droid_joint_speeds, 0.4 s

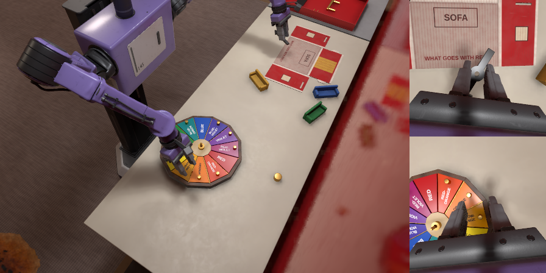R joints 159 31 6 130 86 32 63, 473 -273 143, 41 -3 -91, -7 -100 -1, 41. L joints 140 102 42 92 64 80 -40, 476 585 119, 41 -6 -91, -16 -99 -1, 26. Torso joints 713. Base. Camera 755 -627 1029, -28 47 -84, 85 52 0

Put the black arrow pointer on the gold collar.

[0.08, 0.14, -0.15, -0.17, 0.15, 0.15, -0.27, 0.57, -0.02, -0.38, -0.26, 0.62, -0.41, -0.14, 1.69, 0.82, 0.000, 0.000, 0.000, 0.000]
